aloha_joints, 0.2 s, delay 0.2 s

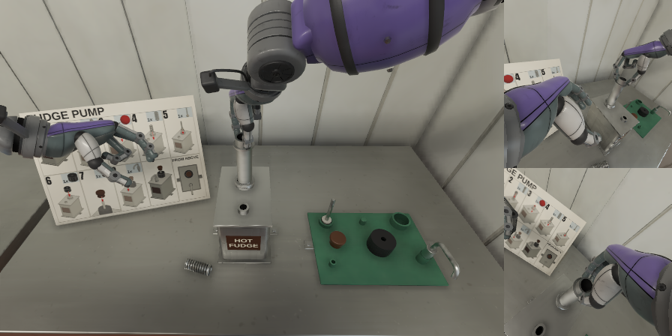R joints 136 24 -126 105 77 -49 78, 514 -32 1130, -2 1 -100, 99 17 -1, 26, tips 14 25 124, 23 66 125, 6 66 125, -10 43 56. L joints 60 61 -42 98 111 -59 13, 465 167 1112, -29 -67 -68, -92 40 0, 56, tips 15 -11 124, 24 -82 125, 6 -82 125, -10 -40 66. Torso joints 515. Base. Head -6 43. Camera 114 -8 1416, 73 -7 -68, -10 -100 0
[1.042, 1.056, -0.725, 1.717, 1.934, -1.023, 0.223, 0.58, 0.015, -0.011, 0.124, 0.024, -0.082, 0.125, 0.006, -0.082, 0.125, -0.010, -0.040, 0.066, 2.381, 0.416, -2.193, 1.829, 1.350, -0.858, 1.364, 0.27, 0.014, 0.025, 0.124, 0.023, 0.066, 0.125, 0.006, 0.066, 0.125, -0.010, 0.043, 0.056, 0.515, 0.000, 0.000, 0.000, -0.100, 0.750]

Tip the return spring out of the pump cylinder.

[1.043, 1.058, -0.723, 1.720, 1.935, -1.023, 0.225, 0.59, 0.015, -0.011, 0.124, 0.024, -0.082, 0.125, 0.006, -0.082, 0.125, -0.010, -0.040, 0.066, 2.268, 0.423, -2.183, 1.842, 1.193, -0.867, 1.455, 0.12, 0.017, 0.047, 0.118, 0.022, 0.054, 0.122, 0.005, 0.056, 0.121, -0.010, 0.042, 0.056, 0.515, 0.000, 0.000, 0.000, -0.099, 0.753]
